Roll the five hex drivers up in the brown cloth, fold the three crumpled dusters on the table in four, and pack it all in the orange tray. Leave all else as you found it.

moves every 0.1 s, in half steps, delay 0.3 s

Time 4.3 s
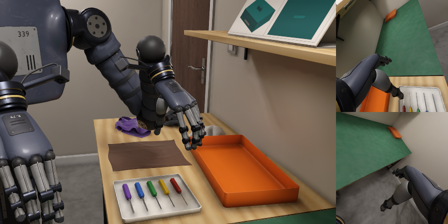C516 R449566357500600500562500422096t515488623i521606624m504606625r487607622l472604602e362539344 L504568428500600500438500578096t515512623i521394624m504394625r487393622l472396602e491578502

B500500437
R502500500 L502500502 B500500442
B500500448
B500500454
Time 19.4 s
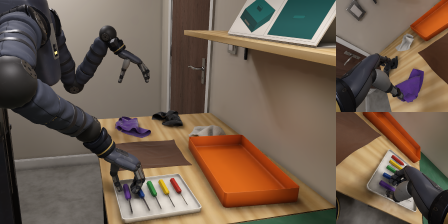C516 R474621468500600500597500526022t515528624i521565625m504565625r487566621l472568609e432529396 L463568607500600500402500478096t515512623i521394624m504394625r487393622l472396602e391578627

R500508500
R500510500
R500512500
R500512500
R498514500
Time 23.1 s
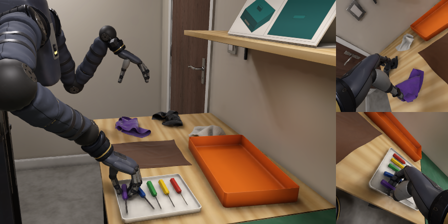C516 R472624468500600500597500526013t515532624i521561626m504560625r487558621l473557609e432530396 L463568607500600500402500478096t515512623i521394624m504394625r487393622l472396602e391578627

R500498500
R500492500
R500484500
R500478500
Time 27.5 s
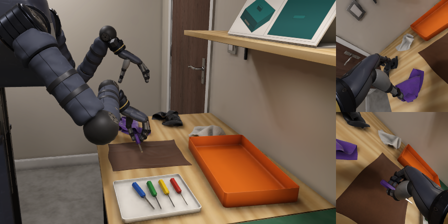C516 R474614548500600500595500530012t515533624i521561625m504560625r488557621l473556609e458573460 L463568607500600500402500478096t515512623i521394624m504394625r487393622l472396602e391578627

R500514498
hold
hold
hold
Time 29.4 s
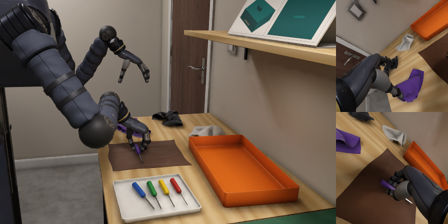C516 R474623549500600500595500531013t515533624i521561626m504560625r488557621l473556609e455575460 L463568607500600500402500478096t515512623i521394624m504394625r487393622l472396602e391578627

Rt500495500i500504500m500505500r500508500l500507500
Rt500497500m500503500l500508500
Rl500508500
hold
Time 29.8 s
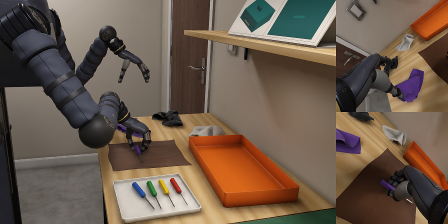C516 R474623549500600500595500531019t515530625i521564626m504564625r488561621l473560609e455575460 L463568607500600500402500478096t515512623i521394624m504394625r487393622l472396602e391578627

hold
hold
hold
R500494500
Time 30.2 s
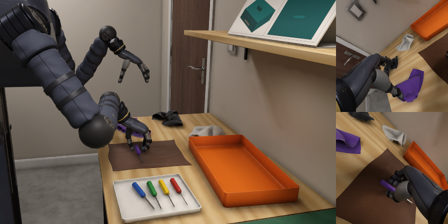C516 R474623549500600500595500531024t515527625i521566626m504566625r488567621l473569609e455575460 L463568607500600500402500478096t515512623i521394624m504394625r487393622l472396602e391578627

R500486500
R500472500e512490501
R500460498e516488501
R502456494e514488497
R503460488e513490491
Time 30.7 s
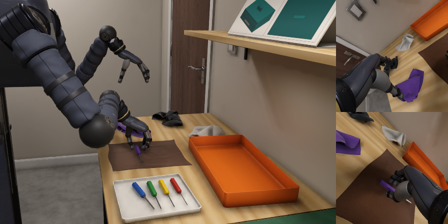C516 R474620549500600500595500531024t515527625i521566626m504566625r488567621l473569609e456574460 L463568607500600500402500478096t515512623i521394624m504394625r487393622l472396602e391578627

R508466478
R510472469
R515480461500502500500
R515484455
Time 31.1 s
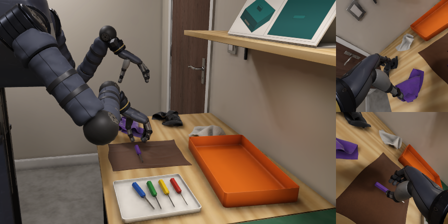C516 R474612546500600500595500531024t515527625i521566626m504566625r488567621l473569609e459571458 L463568607500600500402500478096t515512623i521394624m504394625r487393622l472396602e391578627

R515486453500502500500
R515486453500502500500
R515488455500502500500
R515488461500502500500e501478462
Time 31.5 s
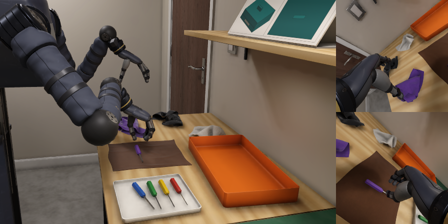C516 R478608537500600500595500530024t515527625i521566626m504566625r488567621l473569609e459568449 L463568607500600500402500478096t515512623i521394624m504394625r487393622l472396602e391578627

R510492471
R507494480500502500500
hold
hold
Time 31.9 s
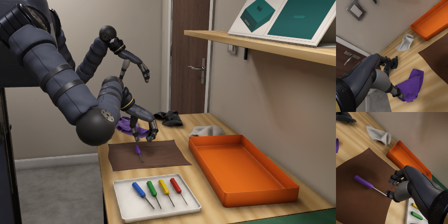C516 R481605529500600500596500529024t515527625i521566626m504566625r488567621l473569609e459564441 L463568607500600500402500478096t515512623i521394624m504394625r487393622l472396602e391578627

hold
Rt500499500i499502500
Rt500491501i499511502m500492494r500495498l500499500
Rt500477502i497525502m501479476r501482485l503487495
Rt500467500i495532499m502478459r502472464l506473479
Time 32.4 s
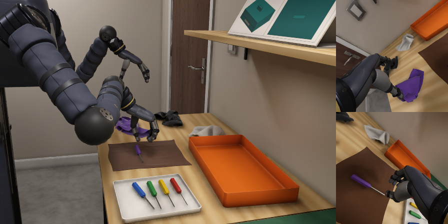C516 R481605528500600500596500528024t515527625i521567626m504566625r488567621l473569609e459564440 L463568607500600500402500478096t515512623i521394624m504394625r487393622l472396602e391578627

Rt500470497i495527496m502488464r502480454l506472461
Rm501499476r501494466l502485461
Rm500500489r500501481l501497473
Rt500497499m500500493r500501493l500500490
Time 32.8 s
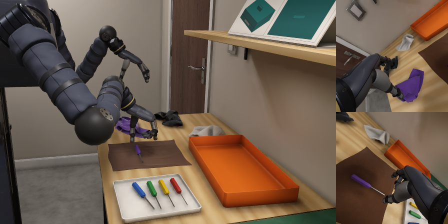C516 R481605528500600500596500528060t515496625i516600626m506543586r490539586l478541588e459564440 L463568607500600500402500478096t515512623i521394624m504394625r487393622l472396602e391578627

Rr500500496l501500498
Rm500500499l501500498
Rl500501498
Rl500501498
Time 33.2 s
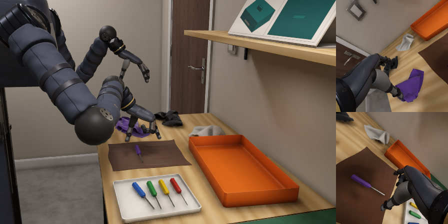C516 R481605528500600500596500528071t515488623i515605624m506544574r490540567l479538562e459564440 L463568607500600500402500478096t515512623i521394624m504394625r487393622l472396602e391578627

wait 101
R500500494t500504501i500498500
R501502486500498500500t500515501i500490501
R500502472500496500500t500516501i500488501
R499502462500496500500t500513500i500489500
R500502448500494500500t500512500i500489500
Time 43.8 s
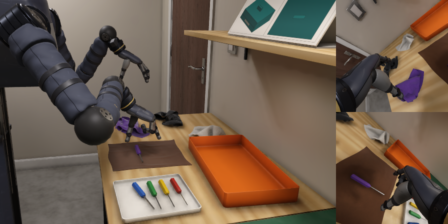C516 R481605527500600500596500529064t515493624i515601625m506543575r490540566l479539560e459564438 L463568607500600500402500478096t515512623i521394624m504394625r487393622l472396602e391578627

R500504438500492500500t500514500i500488500
R501504432500492500500t500514500i500488500
R501504432500494500500t500511500i500489500e473450430
R501504432500494500500t500509500i500488500
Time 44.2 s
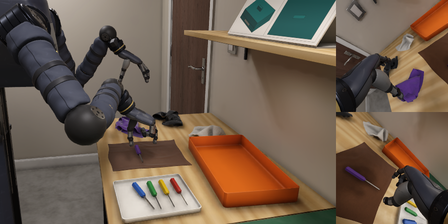C516 R482606516500600500594500533037t515511624i515584626m506543575r490540566l479539560e455558426 L463568607500600500402500478096t515512623i521394624m504394625r487393622l472396602e391578627

R501504432500492502500t500508500i500488500
R501504434500492502500t500501499i500496499m500500499r500500499
R501504432500492500500t501507498i501492498m500500497r500500497l500500498
R501504432500494500500t500499500i500499500m500501500r501500500l500500499
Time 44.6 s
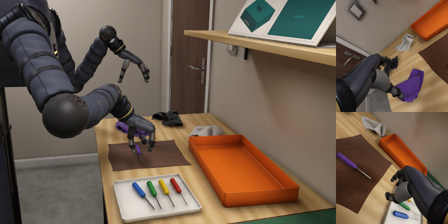C516 R482607501500600500593500538017t515524624i515570626m506543575r490540566l479539560e448547412 L463568607500600500402500478096t515512623i521394624m504394625r487393622l472396602e391578627

R501504432500494500500t500503500i500495500m501500500r501500500
R501504432500492500500t500505500i500493499m500500498r500501498l500501498
R501506432500492500500t500501500i499500500m500500501r499500501l500500501
R501506434500492500500t500501500i499500500r499500501
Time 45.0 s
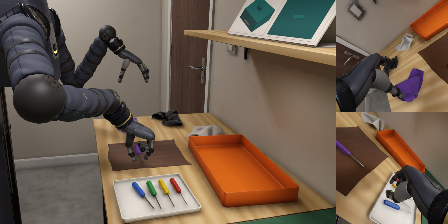C516 R482607487500600500590500543013t515527624i516565625m506544573r491540565l479539559e440535401 L463568607500600500402500478096t515512623i521394624m504394625r487393622l472396602e391578627

R500508438500494500500t500498501i499505501
R499520450500496500500r500500501
R500534466500496500500
R501540484
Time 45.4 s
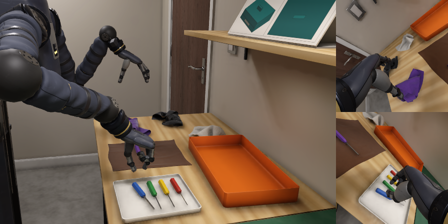C516 R483609473500600500588500548010t515529624i515564625m506544574r490540566l478539559e433523395 L463568607500600500402500478096t515512623i521394624m504394625r487393622l472396602e391578627

R500540496
R500530502
R500520500
hold
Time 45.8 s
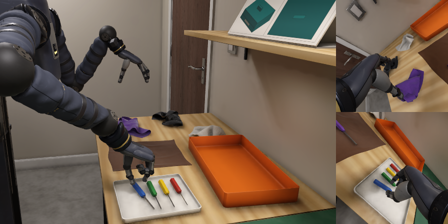C516 R483617468500600500587500549012t515528624i515566625m506544574r490540566l478539560e432524395 L463568607500600500402500478096t515512623i521394624m504394625r487393622l472396602e391578627

R500502500
hold
hold
R500504500
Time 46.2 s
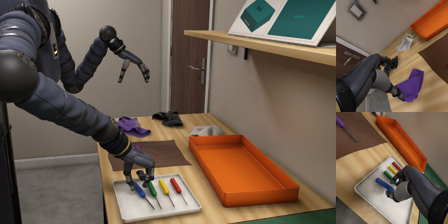C516 R483619468500600500587500549012t515528624i515566625m506544574r490540566l478539560e432526396 L463568607500600500402500478096t515512623i521394624m504394625r487393622l472396602e391578627

R500510500
R500516500
R500518500
R500516500
R500512500
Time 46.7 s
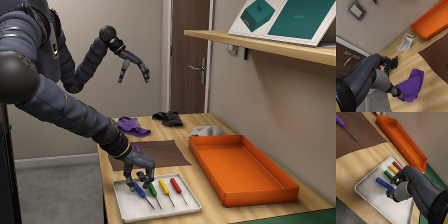C516 R483621468500600500587500549012t515528624i515566625m506544574r490540566l478539560e433528396 L463568607500600500402500478096t515512623i521394624m504394625r487393622l472396602e391578627

hold
hold
Rt500505500i500496500
R500502500t500506500
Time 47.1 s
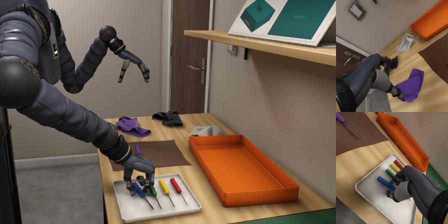C516 R483624468500600500587500549012t515528624i515566625m506544574r490540566l478539560e433529396 L463568607500600500402500478096t515512623i521394624m504394625r487393622l472396602e391578627

Ri501495500
Rt500506500i501495500
Rt500502500i500499500
Rt501506498i501495498m500500499r500500499l501500499
Rt501511496i501491497m500500497r500500497l501500497
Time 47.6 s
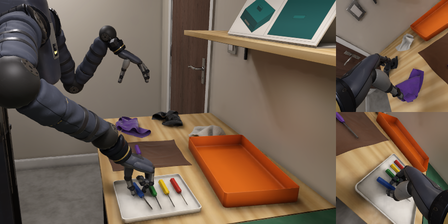C516 R483623468500600500587500549007t515531625i515562626m506544574r490540566l478539560e433529396 L463568607500600500402500478096t515512623i521394624m504394625r487393622l472396602e391578627

Rt501513495i501489496
Rt501512496i501490497m500500497r500500497l501500497
Rm500500497r500500497l501500497
Rm500500497
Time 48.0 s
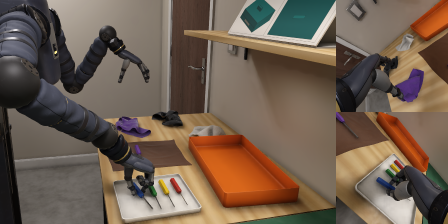C516 R483624468500600500587500549005t515533624i516561625m506544573r490540564l479539558e433529396 L463568607500600500402500478096t515512623i521394624m504394625r487393622l472396602e391578627

Rm500500497r500500497l500500498
Ri502490497m500500497r500501497l500500498
hold
Rm500500497r500501497l500501498
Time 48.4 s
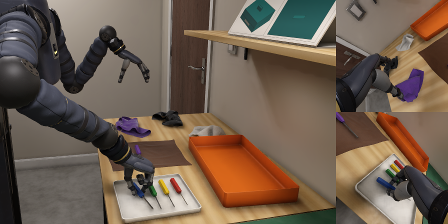C516 R483624468500600500587500549004t515533624i516561625m507544569r490540561l479539554e433529396 L463568607500600500402500478096t515512623i521394624m504394625r487393622l472396602e391578627

hold
R500496500m500500497r500501498
R500488500
R500480500m500501498r499501499l500501499
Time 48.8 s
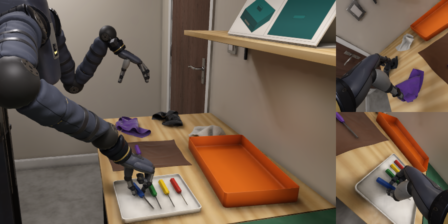C516 R483624468500600500587500549004t515533624i516561625m507544565r490541557l479540552e433529396 L463568607500600500402500478096t515512623i521394624m504394625r487393622l472396602e391578627

R500478500
R500480500
R500482500
hold
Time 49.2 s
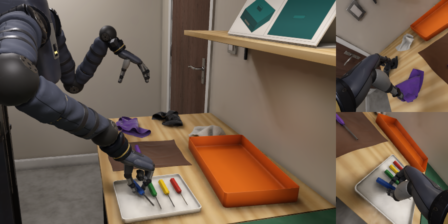C516 R483620468500600500587500549005t515533624i516561625m507545563r490542556l478541551e433527396 L463568607500600500402500478096t515512623i521394624m504394625r487393622l472396602e391578627

R500496500
hold
hold
R500498502t502511497r500501500l500501500
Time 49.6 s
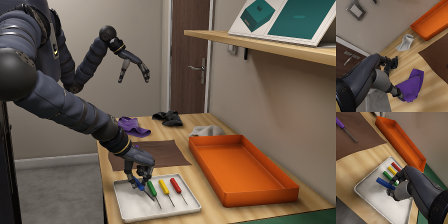C516 R483618468500600500587500549005t515533624i516561625m507545563r490542556l478541551e432526395 L463568607500600500402500478096t515512623i521394624m504394625r487393622l472396602e391578627

R500494506
R499486512
R497480518
R496476526
R498472534
R499474544500502500500
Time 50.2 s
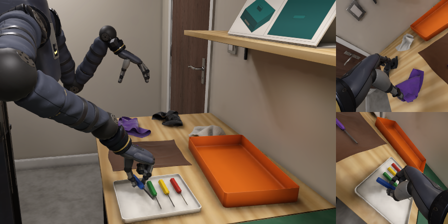C516 R483616470500600500587500549005t515533624i516561625m507545563r490543556l478542551e433525395 L463568607500600500402500478096t515512623i521394624m504394625r487393622l472396602e391578627

R500480552500504500500e527530518
R502490560500506500500e534542524
R502496564500506500500
R502498564500506500500
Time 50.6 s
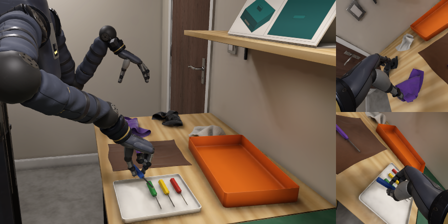C516 R482611478500600500588500548005t515533624i516561625m507545563r490543556l478542551e436529398 L463568607500600500402500478096t515512623i521394624m504394625r487393622l472396602e391578627

R502498564500506500500
R502498564500508500500
R503500566500508500500
R503498566500506500500
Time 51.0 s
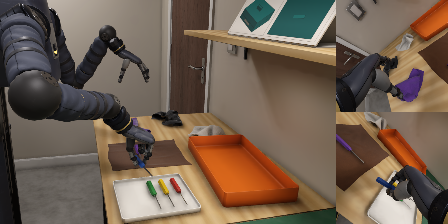C516 R482610491500600500590500544005t515533624i516561625m507545563r490543556l478542551e443541405 L463568607500600500402500478096t515512623i521394624m504394625r487393622l472396602e391578627

R502498564500506500500e536546557
R502498564500506500500e534542559
R502500564500506500500e530542564
R502498564500508500500e525540566
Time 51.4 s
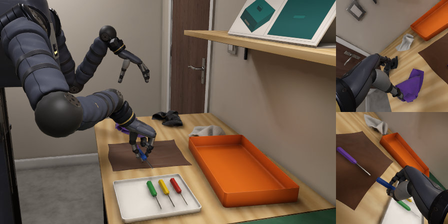C516 R483609505500600500592500540005t515533624i516561625m507545563r490543556l478542551e450552417 L463568607500600500402500478096t515512623i521394624m504394625r487393622l472396602e391578627

R502498564500508498500e525536568
R504498564500506498500
R502500564500506500500
R502498564500506500500t503511497
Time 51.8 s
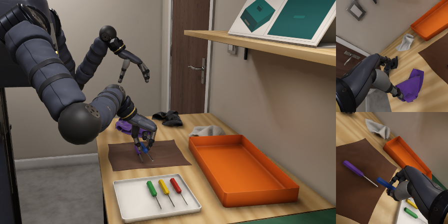C516 R483609519500600500594500535005t515533624i516561625m507545563r490543556l478542551e456561431 L463568607500600500402500478096t515512623i521394624m504394625r487393622l472396602e391578627

R502498564500506500500
R502498564500508500500
R502500562500508500500e513514569
R502508554500506500500
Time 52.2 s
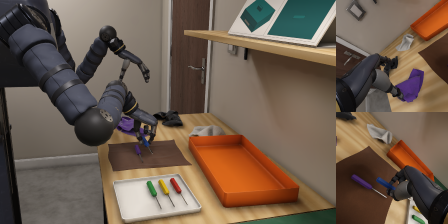C516 R483609533500600500595500530005t516533624i516561625m507545563r490543556l478542551e460567446 L463568607500600500402500478096t515512623i521394624m504394625r487393622l472396602e391578627

R501520542
R500532524500502500500
R499536510
R500534502
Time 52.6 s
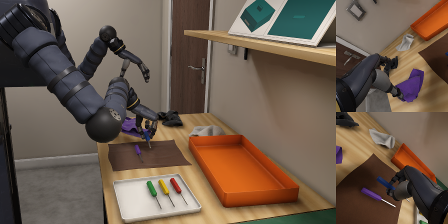C516 R484610546500600500597500526005t517533624i516561625m507545563r490543556l478542551e461570459 L463568607500600500402500478096t515512623i521394624m504394625r487393622l472396602e391578627

R500530500
R498522500
R498512500t500511497i501489497
R500504500
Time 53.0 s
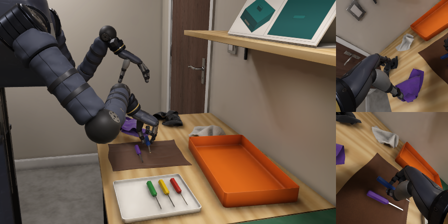C516 R484617548500600500597500525005t517533624i516561625m507545563r490543556l478542551e459572460 L463568607500600500402500478096t515512623i521394624m504394625r487393622l472396602e391578627

hold
hold
R500504500500498500500
R500508498500496500500
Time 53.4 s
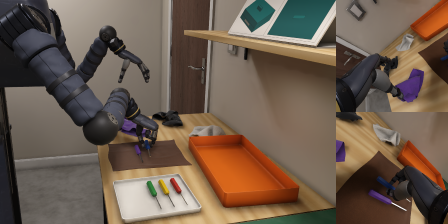C516 R483620548500600500597500525005t516533624i515561625m507545563r490543556l478542551e458573460 L463568607500600500402500478096t515512623i521394624m504394625r487393622l472396602e391578627

R500510498500494500500
R502510498502494500500
R502510500500494500500
R500510500500494500500
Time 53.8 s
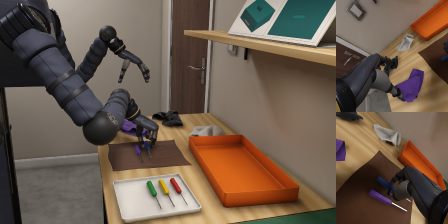C516 R483621548500600500596500527005t516533624i515561625m507545563r490543556l478542551e458573460 L463568607500600500402500478096t515512623i521394624m504394625r487393622l472396602e391578627

hold
hold
hold
Rt500506498i501494498
